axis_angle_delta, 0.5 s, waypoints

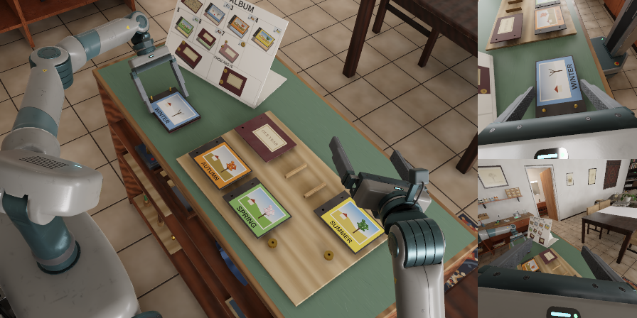R 643 -138 408, 52 80 -29, 76 -59 -28, 128. L 585 561 25, -3 -65 -76, -100 5 -1, 119. Camera 43 -453 1159, 40 47 -78, 79 -62 3

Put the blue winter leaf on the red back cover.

right position: 0.0 0.0 0.0
left position: 0.0 0.0 -0.4; gripper: 12.8
